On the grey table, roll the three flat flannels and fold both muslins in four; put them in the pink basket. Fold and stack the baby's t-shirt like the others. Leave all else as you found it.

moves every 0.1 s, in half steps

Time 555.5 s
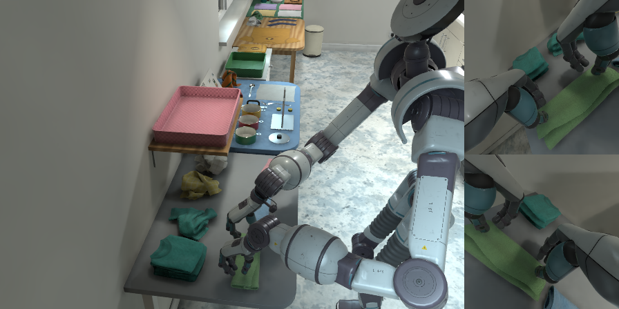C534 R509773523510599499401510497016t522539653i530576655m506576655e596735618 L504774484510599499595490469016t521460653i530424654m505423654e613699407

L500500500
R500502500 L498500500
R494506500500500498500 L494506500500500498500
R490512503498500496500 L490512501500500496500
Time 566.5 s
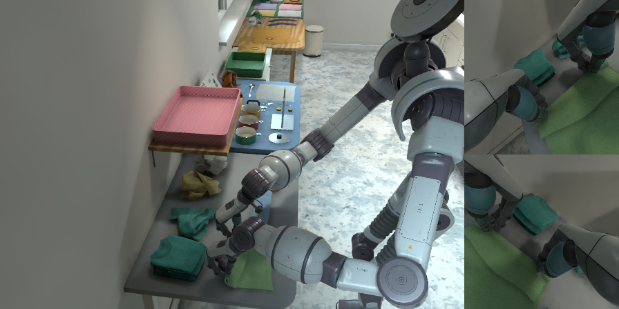C534 R497776525509600499401509496000t520548654i530559654m506561655e590732616 L492777486510600499595491469000t522453655i531434656m506437655e605705414

R486518503500500494500 L486516503500498494500
R490512501 L492512501
hold
hold
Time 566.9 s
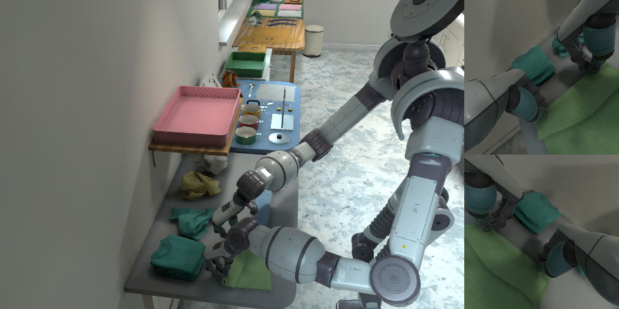C534 R495778525512599499401512496000t520548654i530559654m506561655e589731615 L490779486512599499594488470000t522453655i531434656m506437655e603707416

hold
L500500500
hold
Rt502511497i500497499m500498499 Lt500488496i499508497m500502499
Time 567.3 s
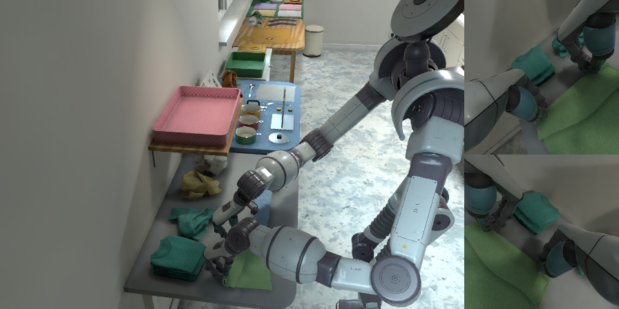C534 R495778525512599498401512496000t520548654i530559654m506561655e589731615 L490779486512599499594488470000t522453655i531434656m506437655e603707416

Rt502504498i500507502m500504499 Lt500495497i499502498m500496499
Rt501496499i500512502m500511500 Lt500503498i499490501m500490500
Rt501493499i500512501m500513500 Lt500506499i500492499m500489500
Ri500512501 Lt500507500i500493499m500492501
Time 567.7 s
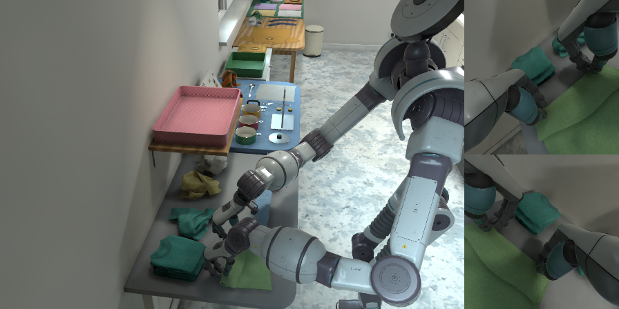C534 R495778525512599499401512496004t521545653i530567656m505571654e589731615 L490779486512599499594488470007t522455653i530427656m506429654e603707416

Ri500511500 Lt500504500i500498499
Ri500504499 Lm500499500
hold
Ri500499499
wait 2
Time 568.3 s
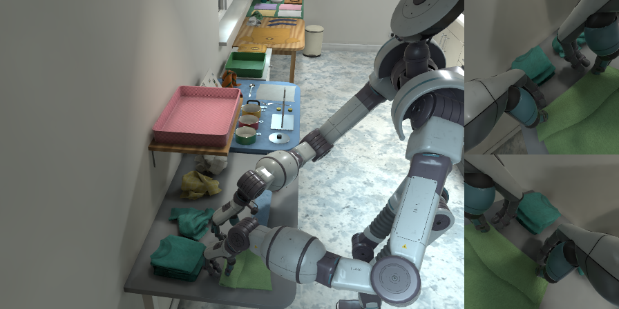C534 R495778525512599499401512496013t521541653i530574654m505575654e589731615 L490779486512599499594488470013t522459653i530425655m506425654e603707416

R504494500500500502500 L502494500500500502500
R506488500500500506500 L504488500500500506500
R510484499501500508500 L508484497501500508500
R514488499501500508500 L514486497501500508500
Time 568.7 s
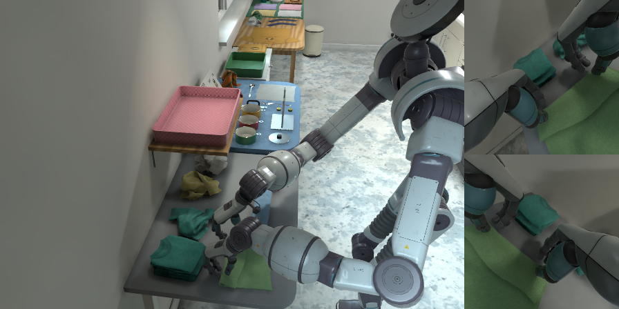C534 R496776525509600499400509497013t521541653i530574654m505575654e590732616 L490777486509600499595491470013t522459653i530425655m506425654e605706415

R520492497500500506500 L518492497500500506500
R528496496502500506500e513508513 L522496496500500506500
R532496494502500506500 L526498498502500506500
R536498496500500506500 L530498496501500508500
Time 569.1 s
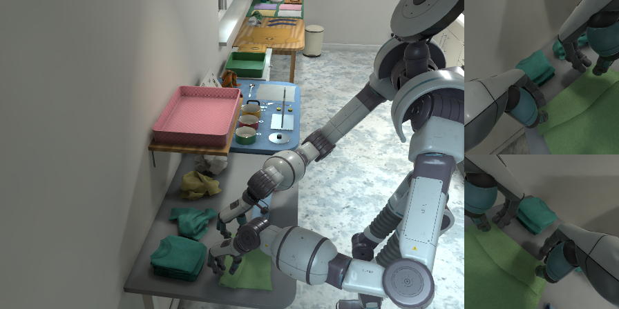C534 R500775524504600499400504497013t521541653i530574654m505575654e593733619 L494776486504600500595496470013t522459653i530425655m506425654e610704411

R536502496500500506500 L532500496500500506500
R534502496502500506500 L530502496500502506500
R530504494502500506500 L524504496502500506500
R526506494500500506500 L522506496502500506500
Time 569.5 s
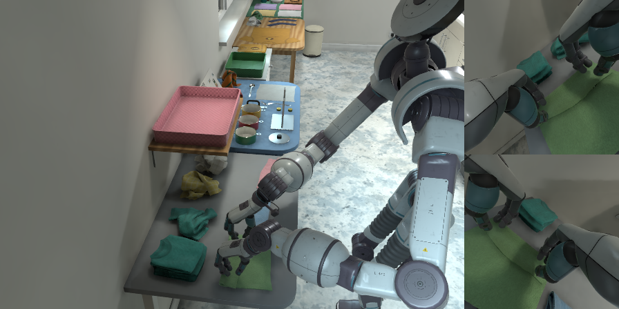C534 R507775523499600500400499497013t521541653i530574654m505575654e598736620 L500776485499600500595501469013t522459653i530425655m506425654e616703408

R524510496500500506500 L522508496500500506500
R522508496500500506500 L520508497500500506500e521490487
R522508498502500506500 L520510499500500506500
R520508499502500506500 L518508497500500506500
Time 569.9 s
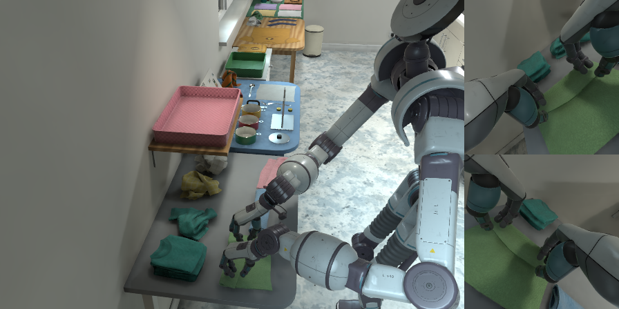C534 R512777522495600501400495497013t521541653i530574654m505575654e602739621 L504777484495600501595505469013t522459653i530425655m506425654e620701406

R512508499500500504500e507502508 L514506497500500504500
R504504500
hold
hold
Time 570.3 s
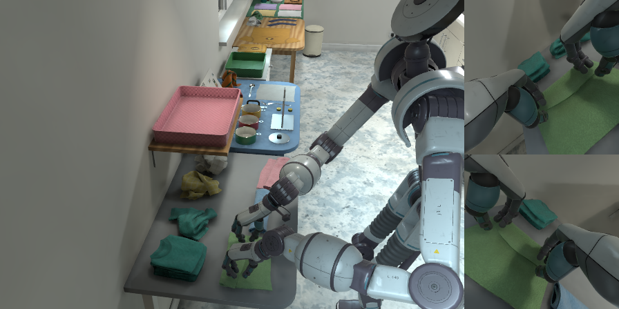C534 R513777522493600501400493497013t521541653i530574654m505575654e602739622 L506778484493600501595507469013t522459653i530425655m506425654e622701405

hold
L500500500
R502502500500500502500i500501500 L500504500500500502500m500499500
R502508500502500504500 L500508500500500504500
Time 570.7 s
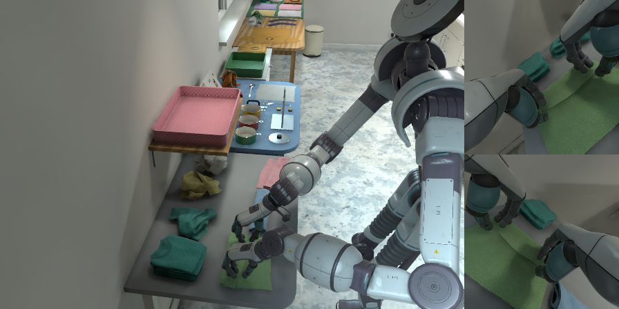C534 R513778522492600501400492497013t521541653i530575654m505575654e603739622 L505778484492600501595507469013t522459653i530425655m506425654e622701405

R502514500503500508500 L502514500501500508500
R500514498501500508500 L502514500501500508500
R502514498501500508500 L504516500501500508500
R502512500501500508500 L500512500503500508500
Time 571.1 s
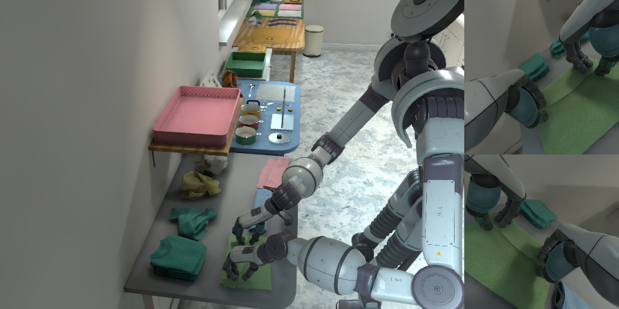C534 R513781522487599502401487497014t521541653i530575654m505575654e604740623 L506781484487599502594513469014t522459653i530425655m506424654e625704406

R502512500501500508500 L502512500502500506500
L502506500500500504500
L500506500
Lt500501501
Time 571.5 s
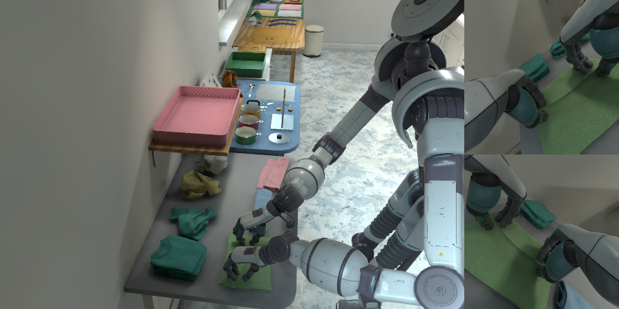C534 R513781522484599502401484497014t521541653i530575654m505575654e606741623 L506781484485599502594515470013t521459653i530425655m506425654e627705406

hold
Rt501499501 Lt500501501
Rt501497501i500502500m500503500 Lt500503500i500498500m500499500
R496502500500500498500t501492501i500506500m500506500 L498506498500500498500t500508500i500493500m500495500
R494502500500500494500t501487500i500509500m500509500 L494506500500500496500t500513500i500489500m500492500
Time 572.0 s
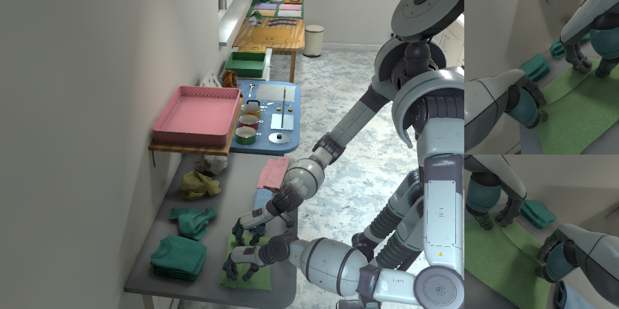C534 R513781522485599502401485497020t522539653i530579654m505579654e606740623 L506781484486599502594514470018t521460653i530421654m506422654e627705406

R494500500500500494500t500483500i500510500m500510500 L494506500500500494500t500518500i500485499m500489500
R494502500500500494500t500480500i500511500m500511500 L494506500t500521500i500484499m500489500
R494502500t500479499i500511500m500511500 L496506498500500496500t501524500i500490500m500489500
R494502500500500496500t500478499i500511500m500511500 L498506498500500496500t500524500i500494501m500490501
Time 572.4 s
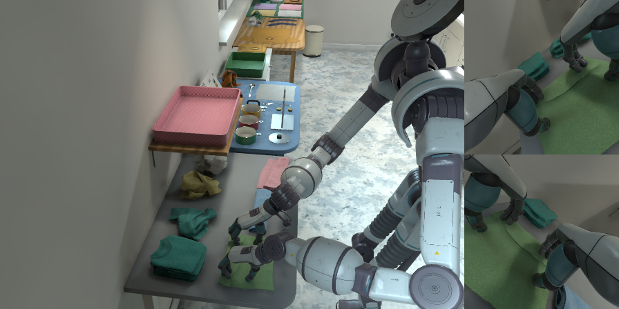C534 R512781522489599502401489497054t522518652i530593654m505593654e604740622 L504781485489599502595511469053t522479652i530404654m506408654e624704407

R496502500t500479498i500511500m500511500 L498506498500500496500t500520500i500498501m500494500
R494502502500500498500t500483499 L498508500m500497500
R494502502500500498500t499490499 L496508500500500498500t499499501i500502500m500502500
R494502502t498501501i500497500m501498500 L498508500500500498500t500490501i500504500m500504500
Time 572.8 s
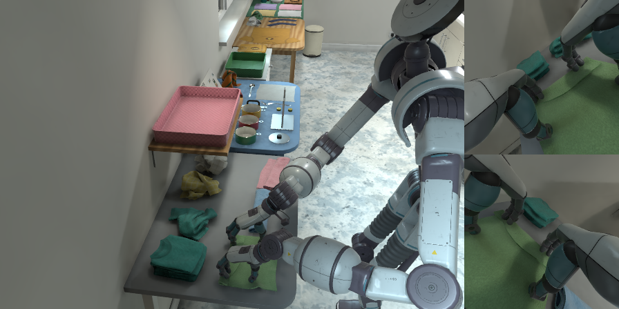C534 R512781523491600501400491497080t523501651i530602654m505602654e604740622 L504781485491600502595509470064t522489652i530404655m506405654e622704407

R494502500500500498500t498510502i500494500m501496500 L496506498500500498500t500486500i500505499m500504499
Rt498513502i500493500m500496500
R492502501t499511501 L494506498500500500500t500492500i500503500m500503500
R494502502500500500500t500508500i500496500m500497500 L494504500
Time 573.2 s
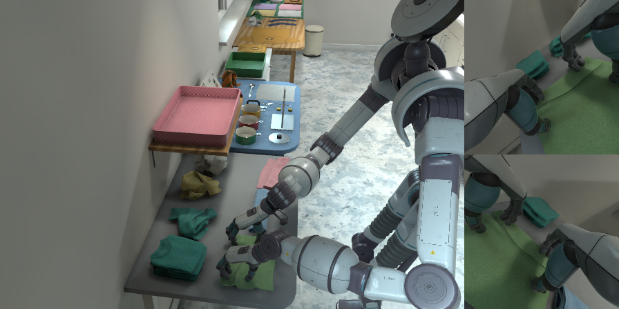C534 R511781522492600501400492497063t522513653i530595654m506598654e603739621 L503782485493600501595507470047t522477653i530409654m506409654e621704407

R494502502t500505500i500497500m500496500 Lt499499500
R494502502500498498500i500497500m500496500 L496504500500500498500i500501500m500502500
R494502500m500496500 L498504498
R494502500i500498500m500497500 L500504498
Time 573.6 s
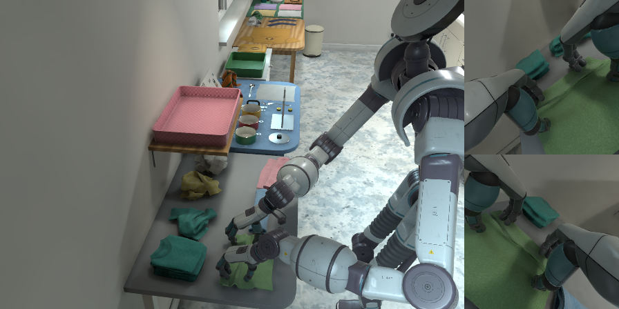C534 R510782523494600501400494496056t522516653i530591654m506593654e602739621 L503782485494600501595507470045t522476653i530410654m506411654e620704408

R496502500t499501500i500498500m500497500
L504504498
R498500500i500499500 L502502498
R498496500t500502500i500499500m500499500 L502500498t500501501
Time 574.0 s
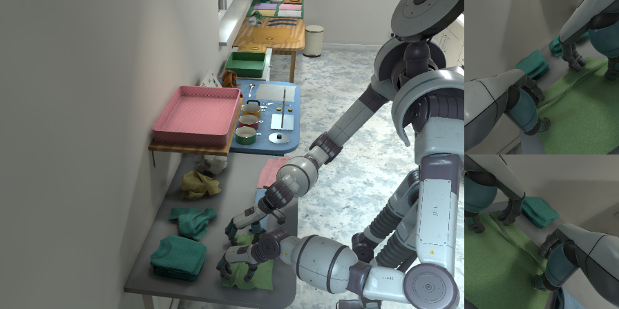C534 R509781523493600501400494496053t522516653i530590654m506590654e602739621 L503782485493600501595507470044t522475652i530410654m506411654e621704407

R498492500m500499500e492496503 L500494500
R500486500i500499500m500499500e490494505 L500488500
R500482500i500499500m500498500 L500482500m500501500
R500478500 L500478500
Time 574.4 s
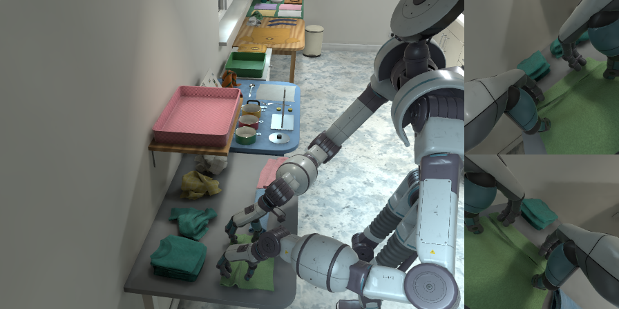C534 R509778523493600501400493496050t522518653i530588654m506588654e601738622 L503779484493600501595507470045t522477653i530410654m506412654e621703406

R500478500t499502500i500508500m500507500 L500478500t500502500i500496500m500494501
R500480500t499498500i500512500m500512500 L500480500t500504500i500493500m500491501
Rt500495500i500512500m500512500
R500498500500500498500t500495500i500507500m500507500
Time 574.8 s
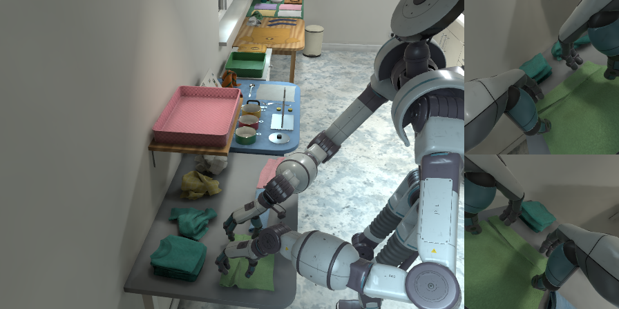C534 R509775523493600501400493496065t521515653i530601654m506601654e600737622 L503776484493600501595507470056t522480653i530403654m506404655e620701405

hold
L500500500
Rt500504500i500498500m500498500 Lt500496500i500501500m500502500
R496500500500502498500t500508500i500494500m500495500 L494498500t500493500i500505500m500506500
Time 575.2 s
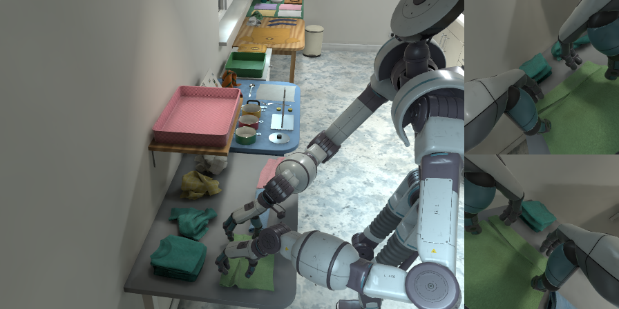C534 R509775523494600501400494496065t521516653i530601654m506601654e600737622 L503776484493600501595507470054t522478653i530404654m506405655e620701405

R490498501t500511500i500491500m500492500 L488498503500502498500t500490500i500508500m500509500
R486498501500502496500t500511500i500490500m500490500 L486498503500502496500t500489500i500510500m500510500
R484500503500500496500t500510500i500490500m500489500 L486500501498502494500t500490500i500510500m500510500
R484498503500500496500t500510500i500489500m500489500 L486500501t500490500i500511500m500511500
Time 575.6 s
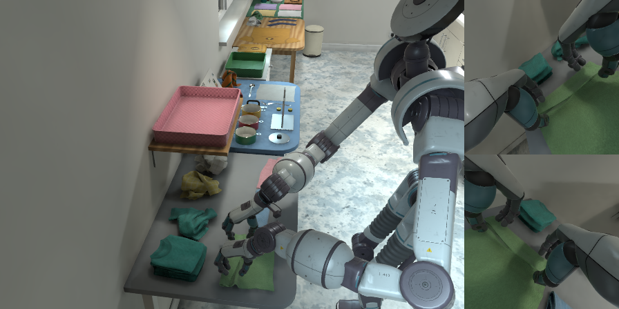C534 R506775523497600501400497497039t521529654i530588655m506588654e598736621 L500775485496600500595504468028t522465653i530416654m506417655e617701406

R486496501498500496500t500510500i500489500m500489500 L486498503500500496500t500497500i500510500m500506500
R486498501498502496500t500510500i500489500m500489500 L486498503500500496500t500497500i500504500m500505500
R486498501500502496500t500502499i500498500m500499500 L486498501500500496500t500501500i500499500m500501500
R486498501500500496500t500506498i500496499m500498499 L486500501500502494500t500496499i500501499m500502499
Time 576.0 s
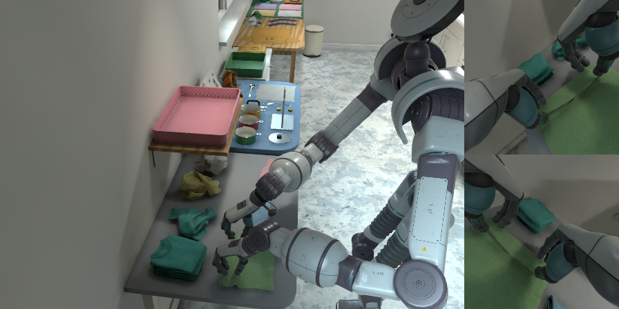C534 R504774524500600500400500498020t522538653i530579655m506579654e596735619 L498775485499600500595501468019t522462653i530422654m506423655e614702408

R486498501500500496500t500502500i500498500m500498500 L484498503t500499500i500501500
R486498503t500501500i500498500m500499500 L484498503500500496500t500499500i500500501
R486498503500502496500t500503499i500497499m500498499 L486498503500500496500t500497499i500501500m500502500
R486498503t500500501i500499500m500498500 L486498501500500496500t500492498i500505499m500503500
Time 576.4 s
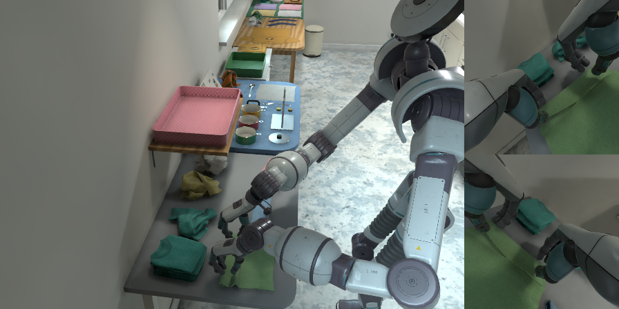C534 R501774524502600500400502499013t522542652i530575654m506577654e594734618 L495774486502600500595498467014t522459653i530423654m506425654e610702410

R486498503498500496500t500501500i500499500m500499500e486490499 L486498501500502496500t499500500i500501500m500499500
R486498501498500496500t500504499i500498500m500499500 L486498501498502496500t500499500i500502500m500499500
R484498503500502496500t500501500i500501500m500501500 L486498503498500496500t500503501i500499500
R490504501500502494500t500498501m500500501 L490504503500500494500t500502501
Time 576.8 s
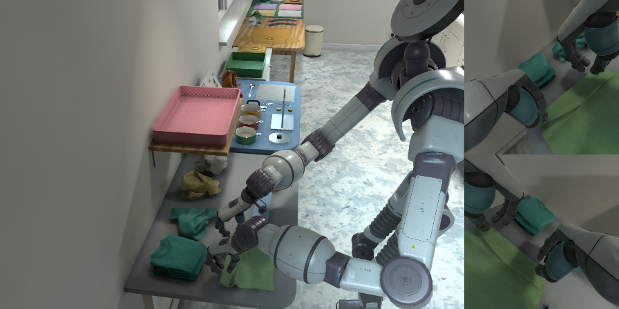C534 R498774525505600500400505499012t522543653i530575654m506576654e592732617 L492774486505600499594495467013t522458653i530425654m506425654e607703411

R494508500500500494500 L496508500500500494500
R498510500498500494500 L496508498500500494500
R498510500498500494500 L498508500500500494500
R496508502500500494500 L496510500499500492500
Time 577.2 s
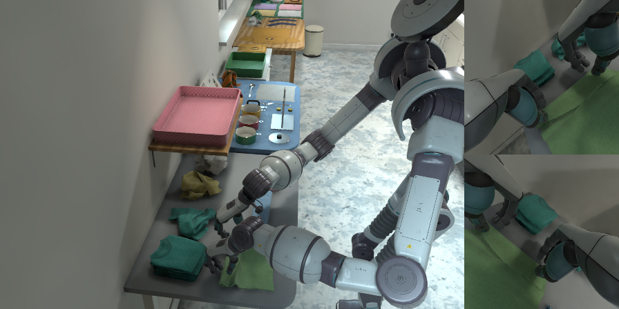C534 R498775524510600498400510499014t522541653i530576654m506576655e591732616 L492776486510600499594491467014t521459653i530424654m506425654e605704413

R496508500500500494500 L498512500498500494500
R498514500 L498512500498500496500
R500516500500500498500 L500514502500500498500
R500516500 L498516500
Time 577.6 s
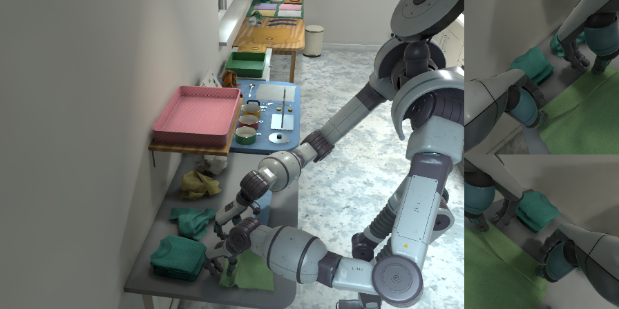C534 R497778525512599498401512499014t522541653i530576654m506576655e591732615 L491779486512599498594488467014t521459653i530424654m506425654e603705415

R500516500 L500518500
R500518502 L500518500
R500516502 L500516500
R500510500
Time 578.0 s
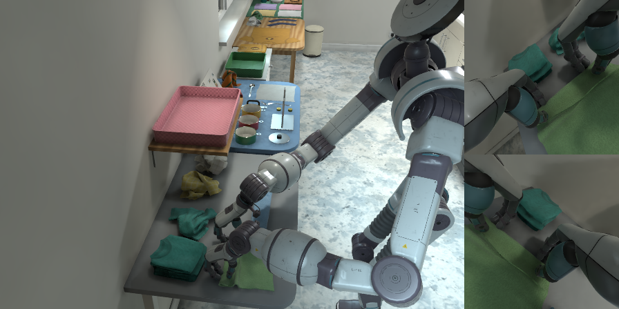C534 R497781525512599498401512499014t522541653i530576654m506576655e591732615 L491782486512599498594488467014t521460653i530424654m506425654e603706416

L500504500
Li500500501
R500500500500500498500 L500502500500500498500
hold
R498500500
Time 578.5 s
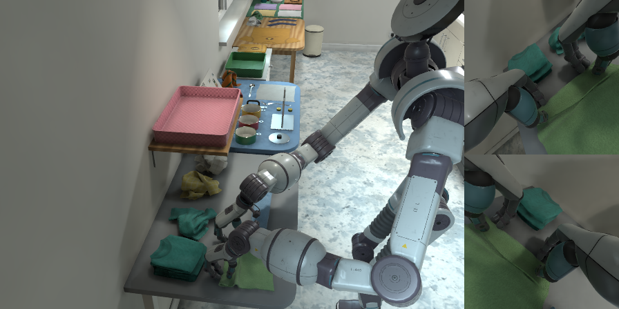C534 R497781525513599498401513499014t522541653i530576654m506576655e591732615 L491782486513599498593487467014t521460653i530425655m506425654e603706416

Rt500502500m500497500 Lt500498500i500503500m500501501
Rt500506500i500496501m500494500 Lt500495500i500506500m500504501
Lt500494500i500506500m500505500
Rt500506500i500495500m500494500 Lt500494500i500506500m500506500
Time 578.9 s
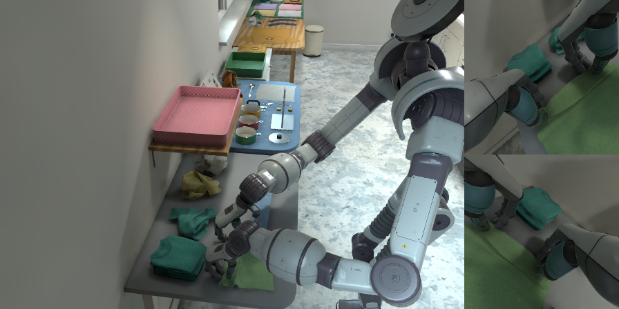C534 R497781525513599498401513499007t522545654i530573655m506571655e591732614 L491782486513599498593487467007t521457654i530430655m506428655e603706416

Rt500506499i500493499m500494499 Lt500494499i500507499m500506499
Rt500506499i500493499m500494499 Lt500493499i500508499m500506499
Rt500506500i500494500m500494500 Lt500493499i500507499m500506499
Rt500504500i500494500m500495500 Lt500498499m500505500
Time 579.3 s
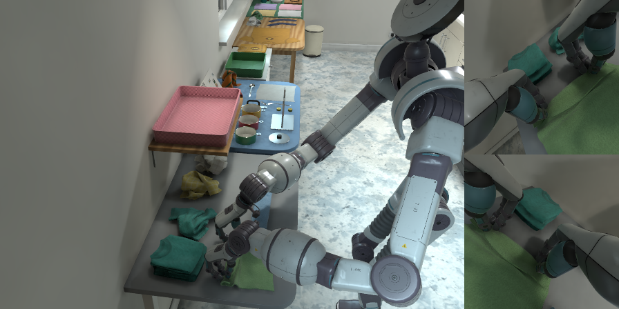C534 R497781525513599498401513499000t522548654i530568655m506565655e591732614 L491782486513599498593487467000t522454654i530435656m506434655e603706416

Rt500501499i500492499m500495499 Lm500506500
Rt500508498i500495498m500497498 Lt500493498i500505498m500502499
Rt500512497i499494498m500496498 Lt500489497i499506498m500501498
Rt500515496i499495498m501496498 Lt501487497i499507498m501502498
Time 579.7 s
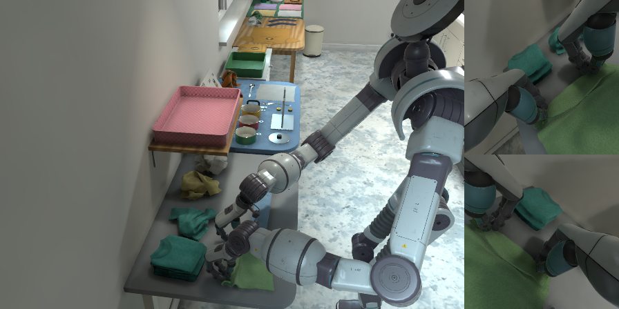C534 R497781525513599498401513499000t522549654i530563655m505564655e591732614 L491782486513599498593487467000t522454654i530437655m505436655e603706416

hold
Ri500495498
hold
Rt500512496 Li500507497
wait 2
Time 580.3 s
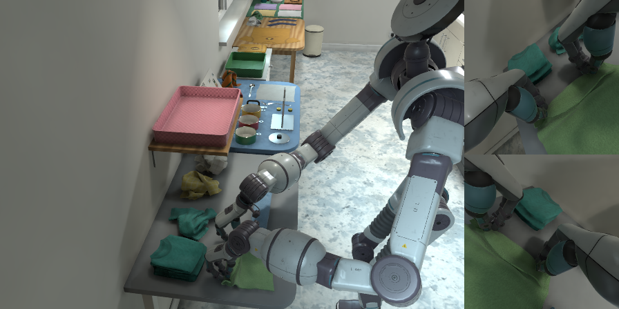C534 R497781525513599498401513499000t522550654i530563655m506564656e591732614 L491782486513599498593487467000t522453654i530438654m506435655e603706416

R496492500500500506500 L496496500500500506500
R492486501501500510500 L492488501501500510500
R486486503501498512500 L488486501501500512500
R482490503503498512500 L482488501503498514500t501490497
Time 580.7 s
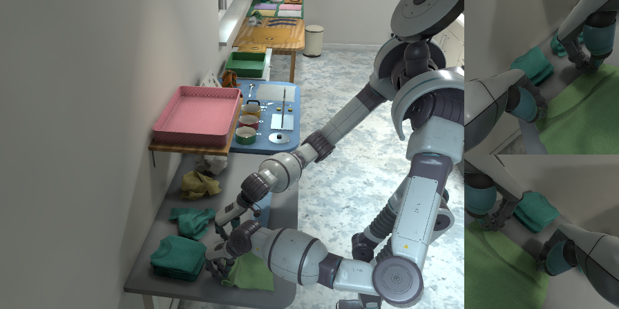C534 R496779525508600499400508499000t522550654i530563655m506564656e591732616 L489780486508600498594492467000t521451654i530439654m506436655e604706415

R478492504503498512500 L482494503503498514500
R482494501501498514500e495496510 L484494501503498514500i499506498
R494494502503500520500 L496492500503500518500
R508492501504500526500 L508492497504500526500
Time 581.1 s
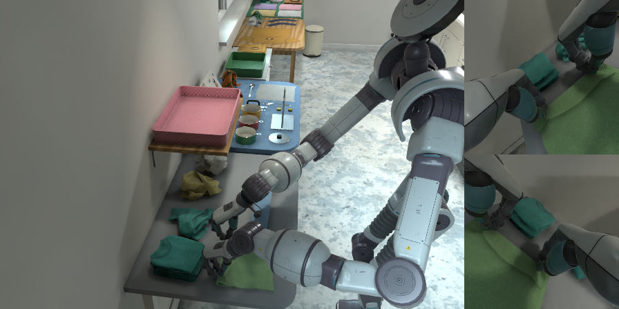C534 R492778526497600501400497498000t522550654i530563655m506564656e591732618 L486778487498600501595502468000t521451653i530438654m506436655e607707415

R520490497504500530500 L518492497504500530500
R520490497504500530500 L520490497504500530500
R520494495506500530500 L520492499504500530500
R520496497506500530500 L522496498504500530500
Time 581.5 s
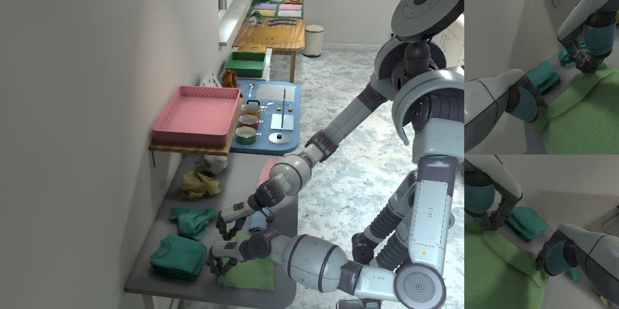C534 R495775525477597504403477498000t522550654i530563655m506564656e597736621 L489776486478597504592522468000t520451653i530438655m506436655e619710412

R522496496504500530500e527516514 L522496496504500530500e575532507
R522494496504500530500e525512514 L522494496504500530500e577538517
R522496496504500528500e523512510 L522496496504500530500e578544527
R522498494506500526500 L522500498504500528500
